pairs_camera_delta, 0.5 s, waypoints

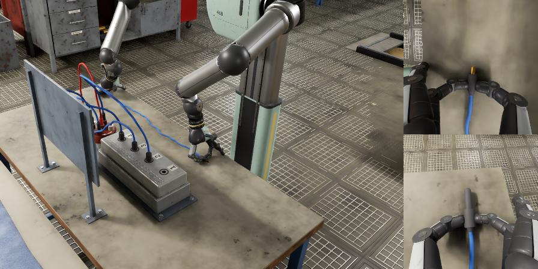R -488 -221 2095, -35 37 86, 78 -40 49, 14, tips 0 -18 128, 23 82 143, 0 13 130, -23 93 136. L 10 102 1648, 19 91 38, -75 38 -54, 8, tips 0 16 127, 23 -83 143, 0 -10 130, -23 -96 135. Base. Camera 1838, 5 -84 -54

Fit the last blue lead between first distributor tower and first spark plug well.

R: position x=+5 y=-26 z=-23 rotation rx=-0.1 ry=+0.0 rz=+0.2 grip=-14 thumb thumb_x=+0 thumb_y=+17 thumb_z=-10 index index_x=+0 index_y=-5 index_z=+2 middle middle_x=+0 middle_y=-26 middle_z=-19 ring ring_x=+0 ring_y=-9 ring_z=+6 | L: position x=-3 y=-31 z=-15 rotation rx=+0.0 ry=+0.5 rz=+0.5 grip=-8 thumb thumb_x=+0 thumb_y=-15 thumb_z=-8 index index_x=+0 index_y=+7 index_z=+2 middle middle_x=+0 middle_y=+24 middle_z=-17 ring ring_x=+0 ring_y=+11 ring_z=+7 | base forward=+0 left=+0 turn_left=+0.0
